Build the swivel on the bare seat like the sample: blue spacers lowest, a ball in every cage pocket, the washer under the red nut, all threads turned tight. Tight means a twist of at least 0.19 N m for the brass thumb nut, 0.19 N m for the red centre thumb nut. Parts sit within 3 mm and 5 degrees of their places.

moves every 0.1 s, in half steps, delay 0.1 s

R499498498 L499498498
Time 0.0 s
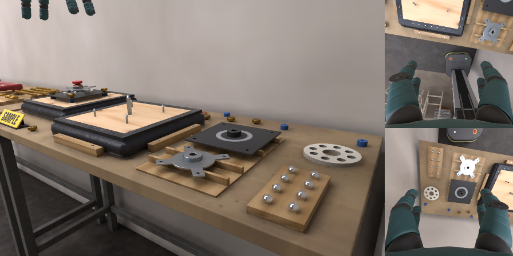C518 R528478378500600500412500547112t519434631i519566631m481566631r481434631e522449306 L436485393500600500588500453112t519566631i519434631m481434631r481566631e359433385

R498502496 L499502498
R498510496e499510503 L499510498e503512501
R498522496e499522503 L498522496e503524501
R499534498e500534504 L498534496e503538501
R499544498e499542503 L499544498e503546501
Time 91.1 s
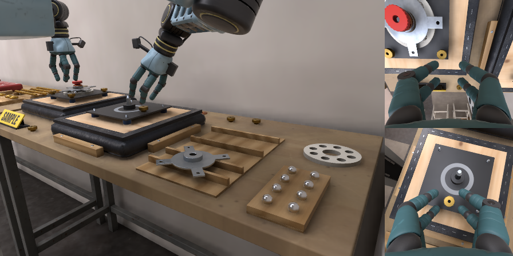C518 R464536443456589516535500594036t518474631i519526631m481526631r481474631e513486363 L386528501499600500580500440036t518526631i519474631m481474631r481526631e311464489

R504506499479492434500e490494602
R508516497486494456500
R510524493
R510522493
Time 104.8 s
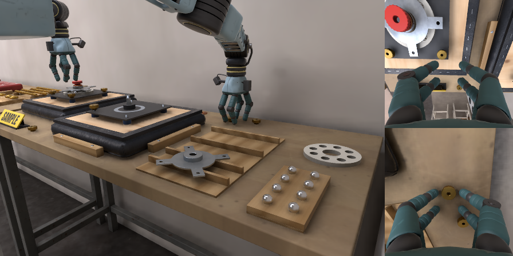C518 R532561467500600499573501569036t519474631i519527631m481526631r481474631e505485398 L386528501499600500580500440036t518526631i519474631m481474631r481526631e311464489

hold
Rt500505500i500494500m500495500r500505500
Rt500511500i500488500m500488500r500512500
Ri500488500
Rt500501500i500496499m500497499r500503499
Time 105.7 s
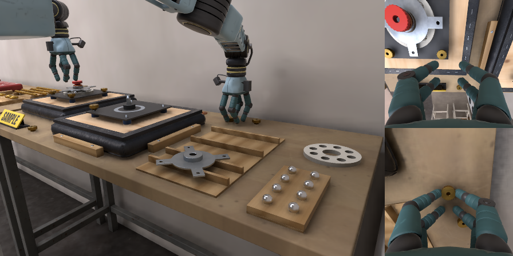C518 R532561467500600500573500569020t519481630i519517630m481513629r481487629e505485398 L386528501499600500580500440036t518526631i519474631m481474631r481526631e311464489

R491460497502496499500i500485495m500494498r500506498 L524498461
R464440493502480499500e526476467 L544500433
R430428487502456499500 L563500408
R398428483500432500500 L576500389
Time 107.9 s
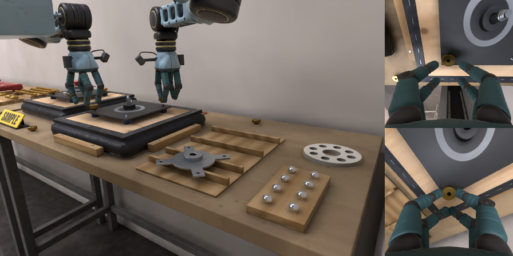C518 R480541460500600501461499592019t519483630i519518631m481506627r481494627e511480390 L422539447500600500580500440036t518526631i519474631m481474631r481526631e366489498

hold
hold
L499510498
L498520501502500499500
L498524501
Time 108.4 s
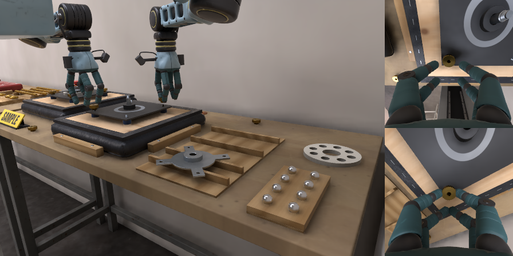C518 R480541460500600501461499592019t519483630i519518631m481506627r481494627e511480390 L422539448500600500580500440036t518526631i519474631m481474631r481526631e366489498

L497520499
L499512498
hold
hold
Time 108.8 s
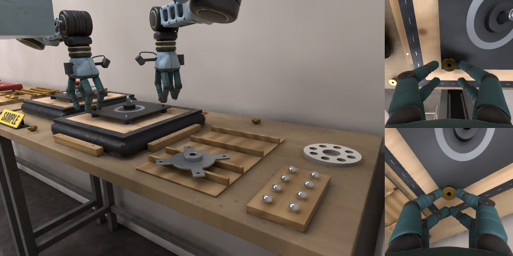C518 R480541460500600501461499592019t519483630i519518631m481506627r481494627e511480390 L422543448500600500580500440036t518526631i519474631m481474631r481526631e365490498

hold
Ri500483493
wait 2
R501500497
R501502497499500498500
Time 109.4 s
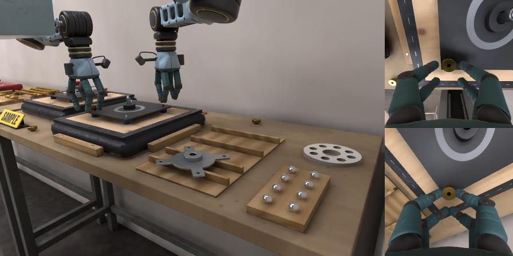C518 R480541460500600501461499592019t519483630i519518631m481506627r481494627e511480390 L422543448500600500580500440036t518526631i519474631m481474631r481526631e365490498

R501504497
R499508498
R499510498
R499512498
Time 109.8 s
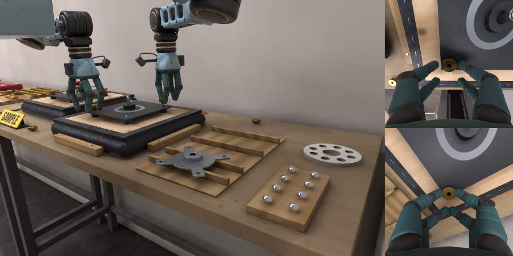C518 R480542460500600500461500592019t519483630i519518631m481506627r481494627e511480390 L422543448500600500580500440036t518526631i519474631m481474631r481526631e365490498

R499508498
R498506497
R499498498
hold
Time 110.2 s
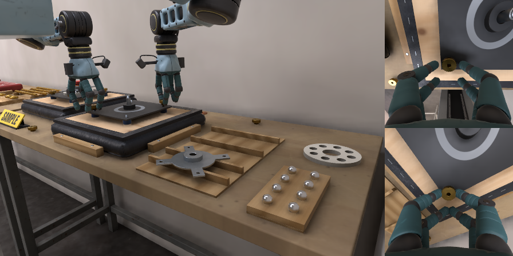C518 R480543460500600500461500592018t519483630i519517630m481506627r481494627e511481390 L422543448500600501580500440036t518526631i519474631m481474631r481526631e365490498

hold
hold
hold
hold
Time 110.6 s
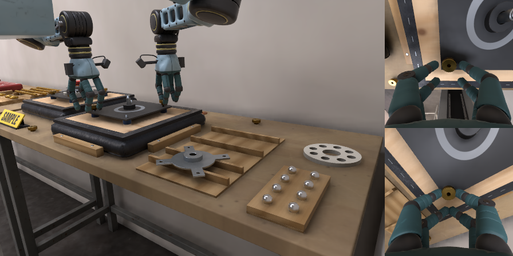C518 R480543460500600500461500592019t519482630i519517630m481506627r481494627e511481390 L422543448500600500580500440036t518526631i519474631m481474631r481526631e365490498

R499494498
R499490498
Ri500485495
hold
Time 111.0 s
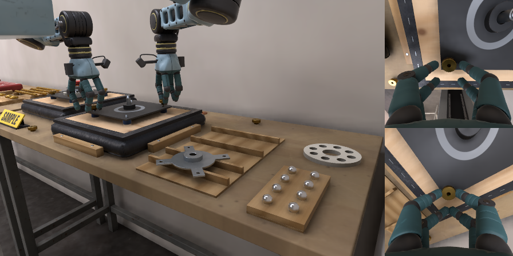C518 R480542460500600500461500592019t519482630i519517630m481506627r481494627e511480390 L422543448500600500580500440036t518526631i519474631m481474631r481526631e365490498

hold
hold
hold
hold
hold
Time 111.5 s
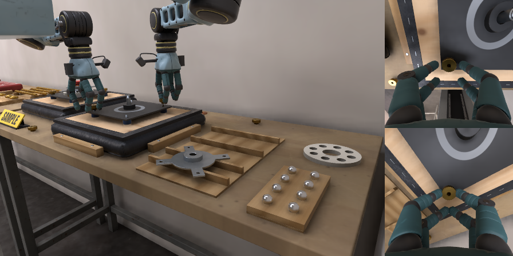C518 R480542460500600500461500592019t519483630i519518631m481506627r481494627e511480390 L422543448500600500580500440036t518526631i519474631m481474631r481526631e365490498

R496500498
R494502499
R496504501500498500500
R497506499
R499508498
R499506498
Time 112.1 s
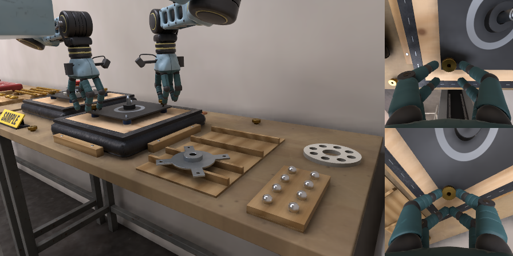C518 R480543460500600500460500592019t519483630i519518631m481506627r481494627e511481391 L422543448500600500580500440036t518526631i519474631m481474631r481526631e365490498

R499504498
Ri500483494
hold
hold
R499500496500516500500t500516493i500473487m500486493r500514493 L498500501500516500500t500488500i500512500m500512500r500488500
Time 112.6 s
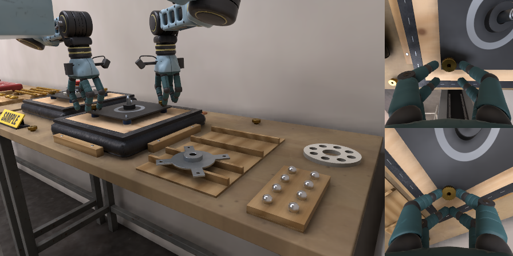C518 R480544460500600500460500592019t519483630i519518631m481506627r481494627e510481391 L422543448500600500580500440036t518526631i519474631m481474631r481526631e365490498

R500502493500536500500t500525487i500462476m500475483r500525483 L495500503500536500500
R501502487500568500500t500526486i500460473m500474481r500526481 L491500508500572500500t500487500i500512500m500512500r500488500
R500502483500594500500t500527486i500459473m500473481r500527481 L487500514500602500500t500498498i500504498m500504498r500496498
R496502481500610500500 L490500517500622500500t500487493i500520490m500516491r500484491
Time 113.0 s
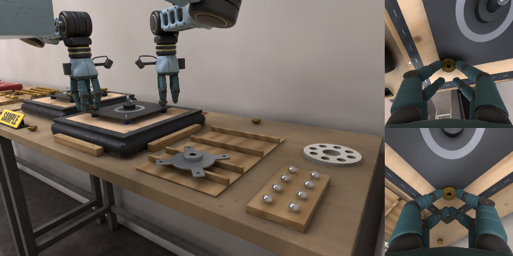C518 R480544459500600500488500599017t519484630i519517631m481505626r481495626e511482390 L422543449500600500559500419020t519518632i519481632m481486631r481515631e365488499

R495502482500616500500e500514486 L492500520500628500500t500477487i500534479m500529481r500471481
R492502481500618500500e498514487 L496498519500630500500t500473485i500538475m500532478r500468478
R489502484500620500500e496516488 L500498522500630500500m500524483r500476483
R485502486500620500500e494518492 L506498520500630500500t500472485i500539474m500525482r500474482
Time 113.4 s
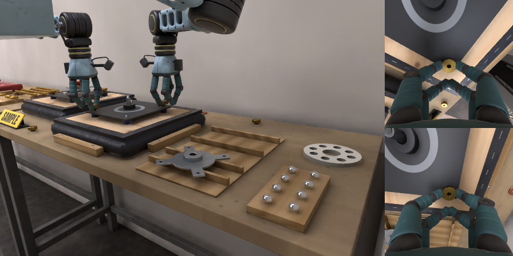C518 R479544456500600500557500582017t519484630i519517631m481505626r481495626e511485386 L421544452500600500482500402017t519517630i519483630m481495626r481505625e363481502

R485502489498618501500 L510498518500630500500r500475483
R483502493498618501500 L513498515500630500500
R481502494497618499500 L516498513499630498500
R482502498499620498500 L518498509500630500500
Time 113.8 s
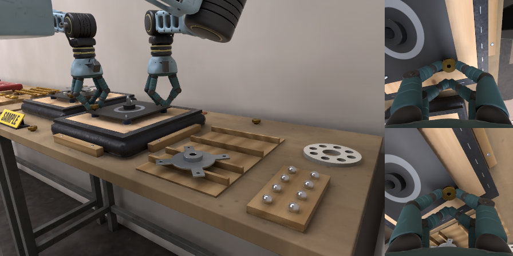C518 R476544454499600500598501522017t519484630i519517631m481505626r481495626e509488385 L423544455500600500416500446017t519516630i519483630m481495626r481505626e365475504

R481502501500620500500 L521498505500630500500
R483502504500620500500e483524507 L520498501500630500500
R485502506498612501500e482520510 L519498496500622500500
R489498505498578501500 L512498496500584500500
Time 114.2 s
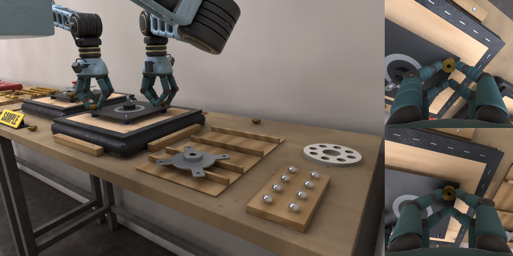C518 R473544455500600500587500450017t519484630i519517631m481505626r481495626e506493385 L426544456500600499403500525017t519516630i519483630m481495626r481505626e369471504

R496494501 L506498498500542500500
R499494498
hold
hold
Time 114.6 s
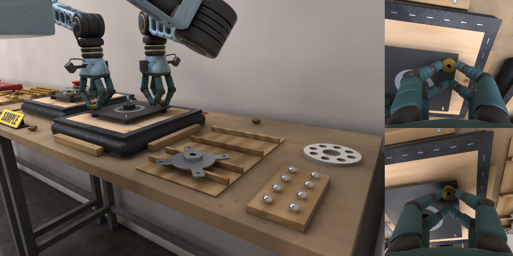C518 R472544455499600499571500430017t519483630i519517631m481505626r481495626e505495386 L427544456500600499414500551017t519516630i519483630m481495626r481505626e372469504

R499498498 L499500498500500500500
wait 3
R499498498 L499500498500500500500
hold
Rm500474481r500526481 Lm500524482r500476483
Rm500475481r500525481 Lt499473486r500476482
Rt500526487i500461474m500477482r500523482 Lt499474487i500538476m500522484r500478484
Rt500513495i500479491m500490493r500510493 Lt500487495i500520491m500510493r500490493
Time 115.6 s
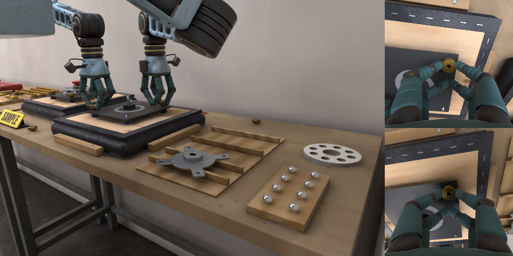C518 R472544455499600499572500430017t519484630i519517631m481505626r481495626e505495386 L427544455500600499414500551017t519516630i519483630m481495626r481505626e372469504

Rt500499500i500501500m500504500r500496500 Lt501500500i500499500m500496500r500504500
Rt500498500i500502500m500506501r500494501 Lt501502500i500498500m500494500r500506500
Rt500496500i500504500m500508501r500492501 Lt500504500i500496500m500492501r500508501
R499500498t500493500i500506499m500514502r500487502 Lt500506500i500494500m500488503r500513503
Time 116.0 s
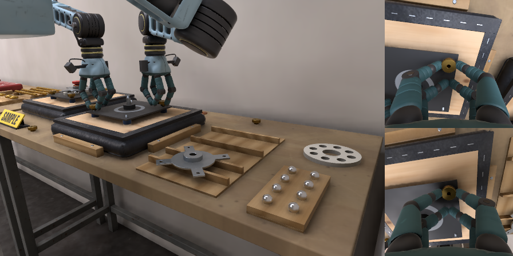C518 R472544455499600500572500430021t519481630i519519631m481508626r481492626e505495386 L427544456500600499414500551021t519518630i519481631m481492625r481508626e372469504

Rt500492500i500506499m500514503r500486503 Lt499508500i500494500m500487504r500513504
Rt500497501i500504500m500512503r500488503 Lt499504501i500496500m500488504r500512504
Rm500507503r500492503 Li500499500m500492503
R501498497500490500500m500504502 L497498499500490500500m500495502
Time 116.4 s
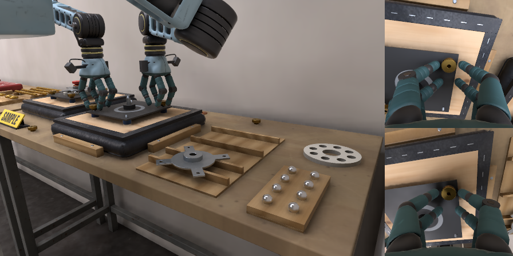C518 R472544455499600500572500430034t519474630i519524630m481521629r481479629e505495386 L427544455500600499414500551034t519525630i519475631m481479629r481521629e372469504

R502494496499476498500 L495496503502474499500
R508494494501444497500 L492494506502442499500r500501501
R513496491501406497500 L485496506500406500500
R517496493500380500500 L480498502500378500500
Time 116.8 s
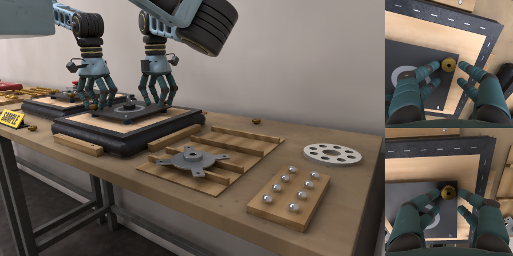C518 R473543455500600499581500442033t519476631i519525631m481525631r481475631e506494386 L427543456500600499407500537033t518525631i519475631m481475631r481525630e370469504

R518496495500368500500m500499500r500501500e519468496 L476498497500368500500m500501500
R519498499500364500500e519466499 L478498493500364500500
R519498504500364500500 L480498489501364502500
R517498507500364500500 L484500484501364502500
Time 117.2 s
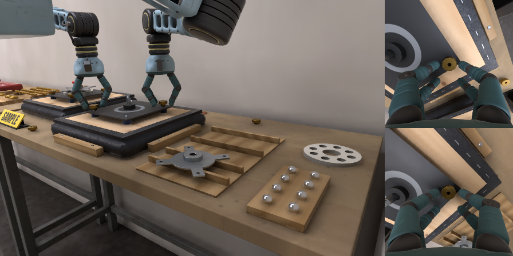C518 R476543454501600500598499518033t519476631i519525631m481525631r481475631e509489385 L423543456501600499409500459033t518525631i519475631m481475631r481525631e365473504

R517498510500364500500 L486500480503364501500
R513500515500364500500 L490500478502364499500
R510498518499364498500 L494500477500364500500
R504498519499364498500e502478523 L498500477500364500500
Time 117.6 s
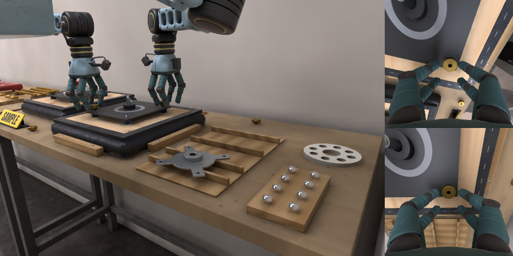C518 R480543456500600500551500586033t519476631i519525631m481525631r481475631e511485386 L421543453500600500472500404033t518525631i519475631m481476631r481525631e364479503

R499498520500364500500e500476524 L502500479500364500500
R495498521500366500500 L508500480502364499500
R491498518500366500500 L511500480502364499500
R486500515499364498500 L515500483502366499500
